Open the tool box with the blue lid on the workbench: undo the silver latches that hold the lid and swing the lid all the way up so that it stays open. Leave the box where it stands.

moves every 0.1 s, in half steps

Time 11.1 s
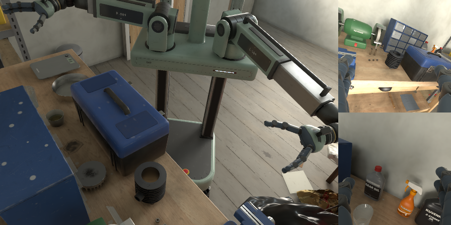C543 R358620502445507417420467550126t500425646i512574647m488574647e416618550 L592651379403507476475465590126t500575645i512426647m488426647e639644415

R500498500 Lt500499500i500501500m500501500
L489494504497500495500t500488500i500512500m500512500
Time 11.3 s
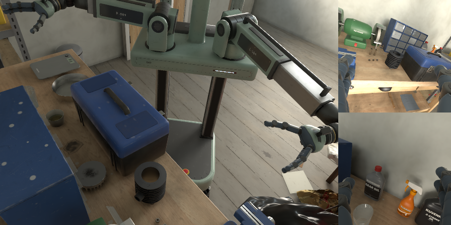C543 R358620502445507417420467550126t500425646i512574647m488574647e416618550 L592651379403507476475465590126t500574646i512427647m488427647e639644415

L472488512492502489500t500490504i500508503m500508503
L448478522483504479500t500497500i500504500m500504500
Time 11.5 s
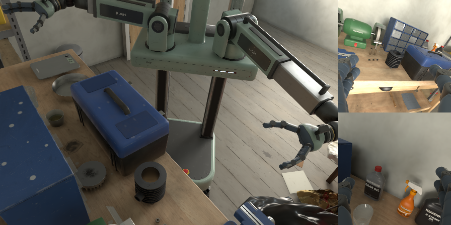C543 R358620502445507417420467550126t500425646i512574647m488574647e416618550 L590651380403510476474468591115t500566648i512434648m488434648e638643416

L428472533477506470500t500499499i500502499m500502499
L413466538471508465500t500501497i500501498m500501498
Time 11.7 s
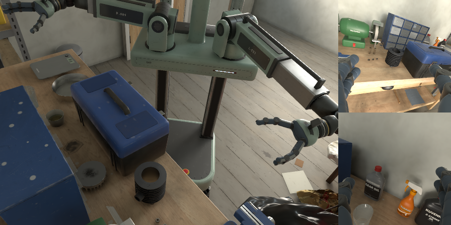C543 R358620502445507417420467550126t500425646i512574647m488574647e416618550 L584649382404516477473476593114t500566646i512436647m488436647e633638418

L406464541470510463500t500499499i500502499m500502499
L402462543470512463500t500497500i500500499m500500499
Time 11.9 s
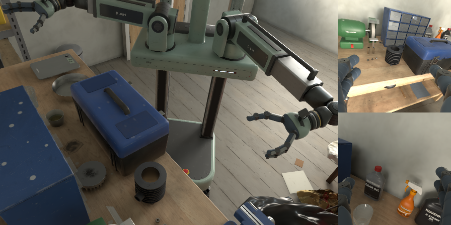C543 R358620502445507417420467550126t500425646i512574647m488574647e416618550 L576646385406524477474486596113t500566646i512436647m488436647e626632421

L401462545470514461500t500484503i500513502m500513502
L401462545470516461500t500497500i500501500m500501500
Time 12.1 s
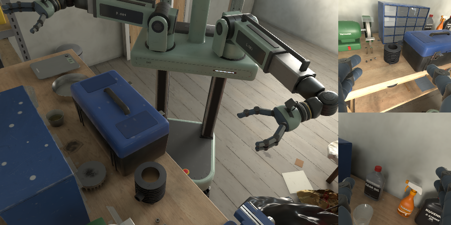C543 R358620502445507417420467550126t500425646i512574647m488574647e416618550 L569643388408532479476497597100t500558647i512441647m488441647e619626424

L401462545470518461500t500488501i500510501m500510501
L402462543470520463500t500506498i500496499m500496499
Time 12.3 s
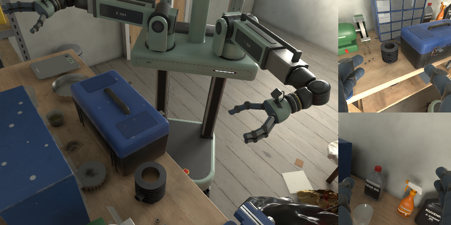C543 R358620502445507417420467550126t500425646i512574647m488574647e416618550 L561641392411541480481507598096t500556647i512443648m488443648e611620427

L402462543472520463500i500496499m500496499
L402462543474522463500
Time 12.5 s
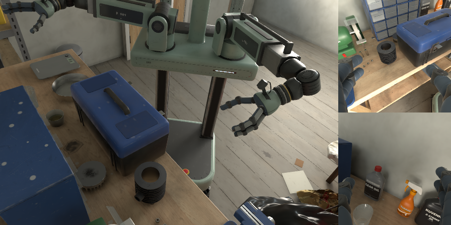C543 R358620502445507417420467550126t500425646i512574647m488574647e416618550 L553638395414548482488516598105t500562646i512440647m488440647e603614429

L402462543474524463500
L401462545474526463500
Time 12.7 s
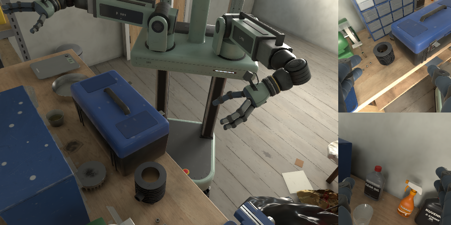C543 R358620502445507417420467550126t500425646i512574647m488574647e416618550 L546636398419556484496523597108t500563646i512438647m488438647e595608432

L401462545476526464500
L401462545476528464500
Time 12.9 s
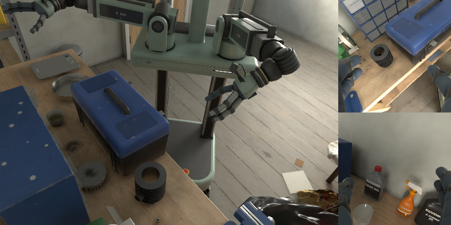C543 R358620502445507417420467550126t500425646i512574647m488574647e416618550 L538633402424563485505529595108t500563645i512438647m488438647e586603434

L402462543478528464500
L402462543479530466500
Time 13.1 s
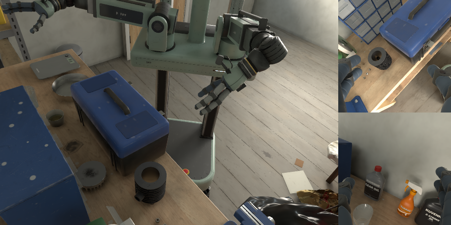C543 R358620502445507417420467550126t500425646i512574647m488574647e416618550 L530630405429569487516534593108t500563645i512438647m488438647e577597436

L400462542479532466500
L400462542481534467500
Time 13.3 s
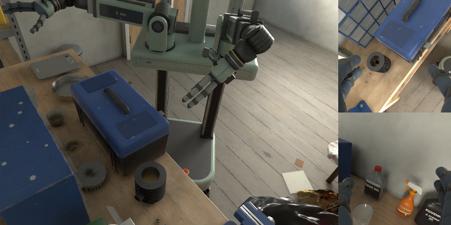C543 R358620502445507417420467550126t500425646i512574647m488574647e416618550 L523628408435575489527536589108t500563645i512438647m488438647e569592437

L400462542481534467500
L399462544483536467500
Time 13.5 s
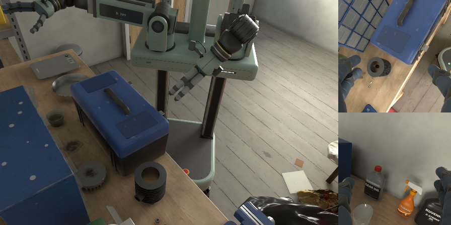C543 R358620502445507417420467550126t500425646i512574647m488574647e416618550 L515625411441580491538537584108t500563645i512438647m488438647e559587438

L399462544485536467500
L399464544487536467500
